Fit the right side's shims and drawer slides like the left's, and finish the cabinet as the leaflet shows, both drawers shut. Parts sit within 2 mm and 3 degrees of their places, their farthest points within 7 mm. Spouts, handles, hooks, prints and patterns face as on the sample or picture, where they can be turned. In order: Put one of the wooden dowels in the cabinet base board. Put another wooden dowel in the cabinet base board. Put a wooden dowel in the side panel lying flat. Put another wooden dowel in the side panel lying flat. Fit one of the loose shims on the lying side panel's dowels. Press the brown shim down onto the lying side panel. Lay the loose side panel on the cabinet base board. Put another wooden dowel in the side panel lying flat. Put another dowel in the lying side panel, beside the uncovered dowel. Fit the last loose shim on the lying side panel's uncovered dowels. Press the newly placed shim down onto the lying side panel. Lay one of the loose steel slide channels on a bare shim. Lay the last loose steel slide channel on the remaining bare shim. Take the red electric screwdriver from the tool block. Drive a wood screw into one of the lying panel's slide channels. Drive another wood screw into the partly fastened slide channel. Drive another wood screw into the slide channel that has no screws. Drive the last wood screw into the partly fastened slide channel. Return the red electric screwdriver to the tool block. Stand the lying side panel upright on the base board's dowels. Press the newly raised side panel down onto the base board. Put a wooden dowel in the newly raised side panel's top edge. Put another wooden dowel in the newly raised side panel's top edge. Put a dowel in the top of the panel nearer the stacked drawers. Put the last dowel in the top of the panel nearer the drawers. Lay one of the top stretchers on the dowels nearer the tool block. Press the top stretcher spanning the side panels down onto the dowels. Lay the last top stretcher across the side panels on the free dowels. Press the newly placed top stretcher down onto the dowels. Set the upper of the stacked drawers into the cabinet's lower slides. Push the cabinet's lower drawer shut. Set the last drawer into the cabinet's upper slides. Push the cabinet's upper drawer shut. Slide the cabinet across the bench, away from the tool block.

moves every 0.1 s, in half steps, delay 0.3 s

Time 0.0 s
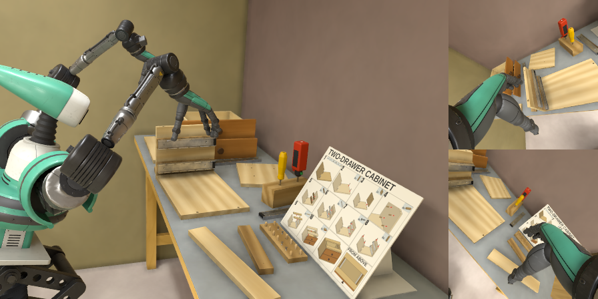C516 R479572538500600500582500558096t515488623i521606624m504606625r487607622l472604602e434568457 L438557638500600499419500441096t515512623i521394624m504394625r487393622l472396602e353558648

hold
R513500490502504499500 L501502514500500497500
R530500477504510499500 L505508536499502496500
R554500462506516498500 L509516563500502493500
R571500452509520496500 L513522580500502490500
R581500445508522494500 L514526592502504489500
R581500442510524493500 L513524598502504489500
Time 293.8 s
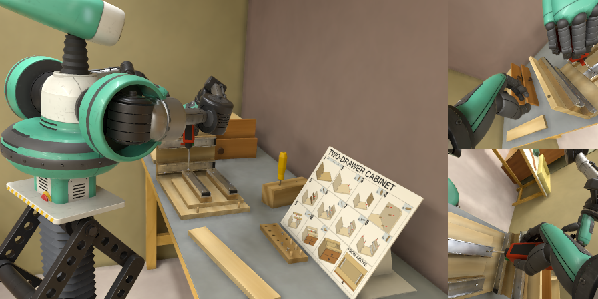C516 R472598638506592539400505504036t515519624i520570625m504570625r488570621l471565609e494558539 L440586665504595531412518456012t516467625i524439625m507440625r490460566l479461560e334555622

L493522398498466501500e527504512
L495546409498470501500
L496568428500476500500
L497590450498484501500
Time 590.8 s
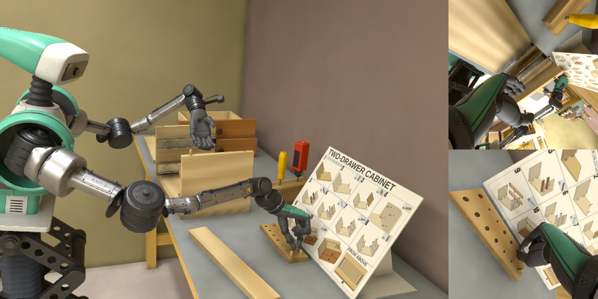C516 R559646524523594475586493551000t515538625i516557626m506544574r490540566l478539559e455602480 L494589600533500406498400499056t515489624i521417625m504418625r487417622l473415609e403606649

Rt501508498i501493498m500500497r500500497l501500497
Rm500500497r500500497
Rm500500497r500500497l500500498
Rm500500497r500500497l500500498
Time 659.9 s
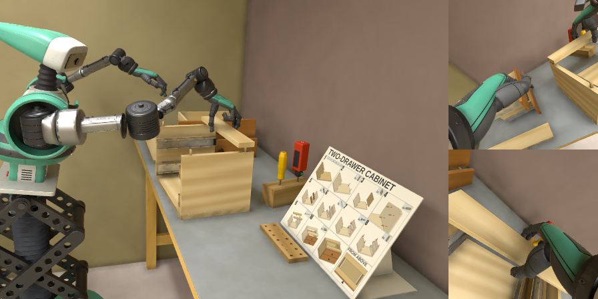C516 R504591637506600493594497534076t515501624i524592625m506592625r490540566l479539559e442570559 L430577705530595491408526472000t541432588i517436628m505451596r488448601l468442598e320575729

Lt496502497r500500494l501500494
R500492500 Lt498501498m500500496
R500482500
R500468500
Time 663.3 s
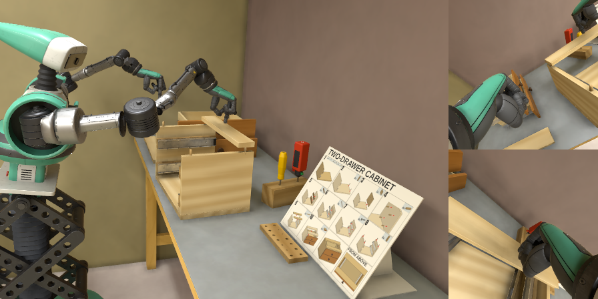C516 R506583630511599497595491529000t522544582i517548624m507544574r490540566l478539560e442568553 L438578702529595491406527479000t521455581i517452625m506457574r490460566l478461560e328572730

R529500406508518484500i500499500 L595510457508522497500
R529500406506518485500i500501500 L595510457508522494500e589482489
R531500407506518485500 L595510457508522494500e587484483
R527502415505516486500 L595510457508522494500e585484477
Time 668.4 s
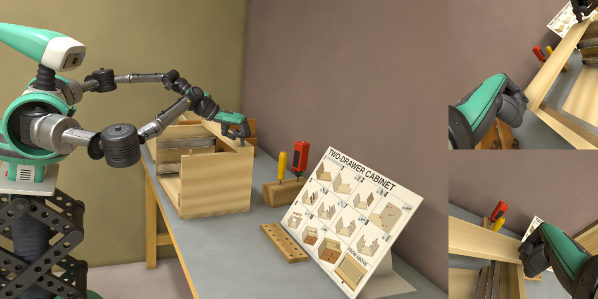C516 R519592591535593502593465502000t521544581i517550625m506544574r490540566l478539560e436578520 L487592679533594492408534521000t521456580i517451625m506457574r490460566l478461560e373567722

R507500500i501494498 L503498498
R504496499 L502496499i500503499
R500496500 Li500499500
Ri500498499 Li500500501
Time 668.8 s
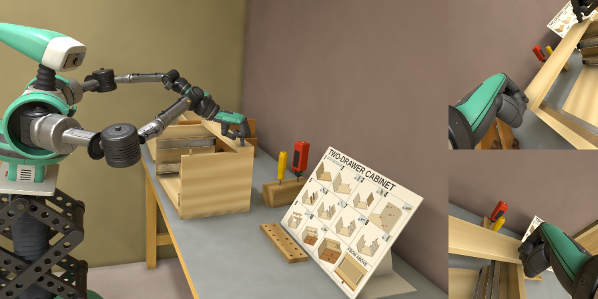C516 R519592591534594501594466502000t521544581i517548624m506544574r490540566l478539560e436577520 L487592679533594492408534521000t521456580i517452624m506457574r490460566l478461560e373567722

Ri500499500 Li500501500
Ri500501500 L502496499
Ri500502501 L503482500i500499500
Ri499504501 L501466502
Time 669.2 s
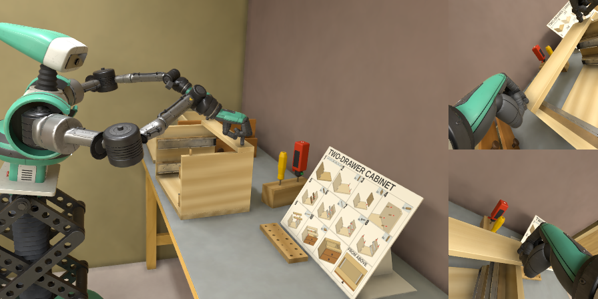C516 R519592591533594501594467502000t521544580i518544623m506544574r490540566l478539560e436577520 L487591679532594492408533521000t521456580i517453624m506457574r490460566l478461560e373567722

L500472500
hold
Ri500499500
Ri500498500
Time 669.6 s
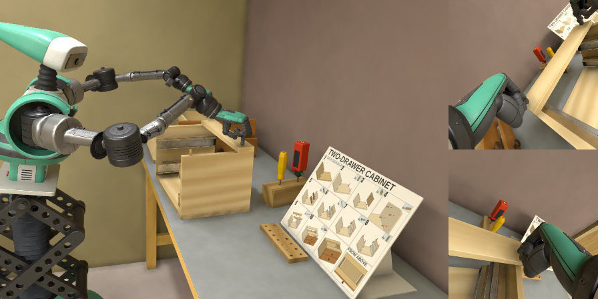C516 R519592591533594501594467502000t521544581i517547624m506544574r490540566l478539560e436577521 L488586679532594492408533521000t521456580i518454624m506457574r490460566l478461560e373565721

Ri500499500
Ri500501500
hold
hold
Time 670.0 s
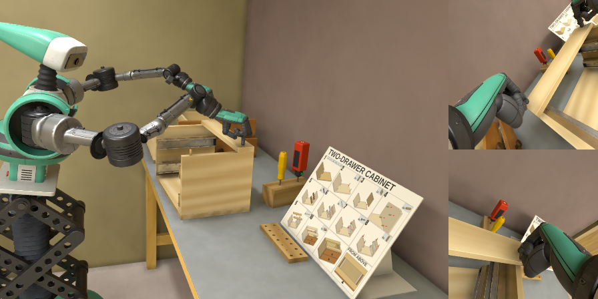C516 R519592591533594501594467502000t521544581i517547624m506544574r490540566l478539560e436577521 L488586679532594492408533521000t521456580i518454624m506457574r490460566l478461560e373565721

Ri500502501
Ri500502501
hold
hold
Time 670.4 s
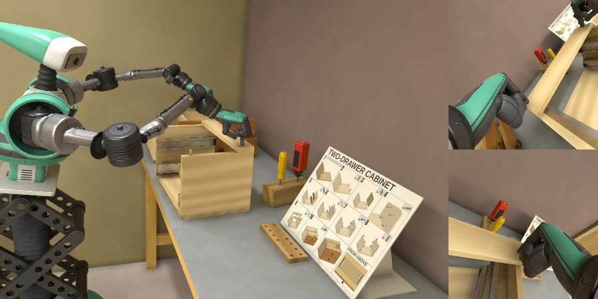C516 R519592591533594501594467502000t521544581i518546624m506544574r490540566l478539560e436577521 L488586679532594492408533521000t521456580i518454624m506457574r490460566l478461560e373565721

Lt500500502i499495502m500500501
Lt499501515i498481505m500499512
Lt497517537i500462505m499486535
Lt495544540i502452500m499463546l501500500
Lt495553524i505462496m501443535
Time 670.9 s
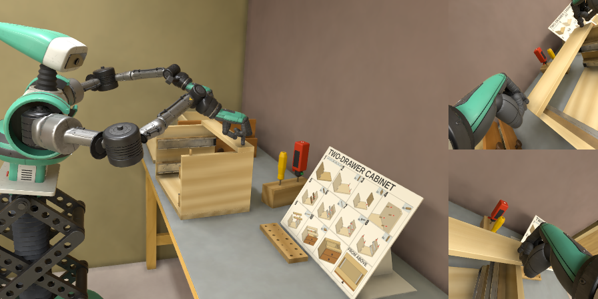C516 R519592591533594501594467502000t521544581i518548625m506544574r490540566l478539560e436577521 L488586679532594492408533521000t521456582i517452625m506457575r490460566l478461560e373565721

Lt497538506i503478495m501457514
Lt499518498i505490497m501473501
Lt500506499
Lm500494500
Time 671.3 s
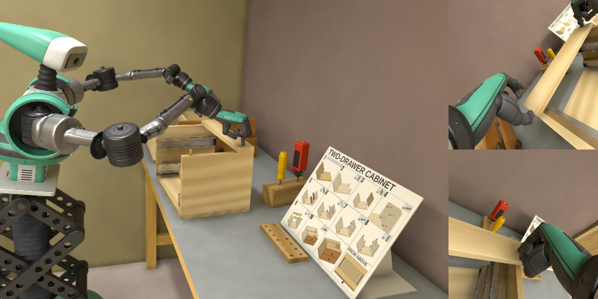C516 R519592591533594501594467502000t521544581i518548625m506544574r490540566l478539560e436577521 L488586679532594492408533521081t516502625i520402626m506411626r490460566l478461560e373565721

hold
hold
R500478500 L483500518501498502500t500495501i500503500m500506500
R500452500 L464500539501494504500t500490501i500509500m500512500
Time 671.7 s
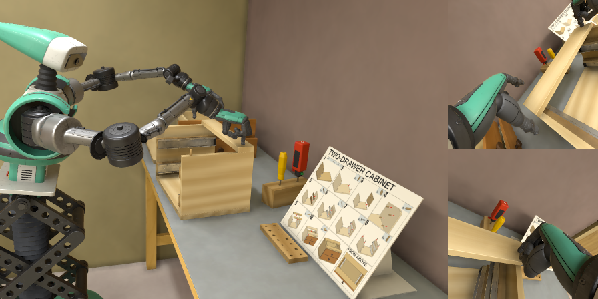C516 R519592591533594501594467502000t521544581i518548625m506544574r490540566l478539560e436577521 L488586679532594492408533521096t515512623i524398625m506393625r490460566l479461560e373565721

R498430501 L447498562501492504500t500492501i500509499m500512500
R498424501 L437498572502492506500t500494500m500505500e433502527
R500428500 L430500580500490507500t500494500i500500499m500504500
R500442500 L430500580500490507500i500501500r500500499
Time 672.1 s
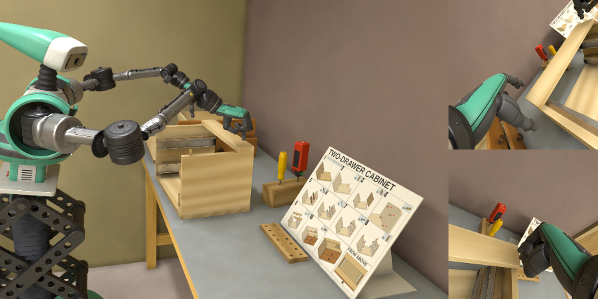C516 R519584591533594501594467502000t521544581i518548625m506544574r490540566l478539560e437574522 L482586686531595493407531518083t515504624i523407626m506404625r490460566l479461560e367566724

R499466498 L429500583502490509500t500490501i500505501m500507500r500499498l500499498
L431498581502490509500t500499500i501500500m500501500r500499500l501500500
L431498581500490507500i500498500r500500501
L429500583500490507500l500500501
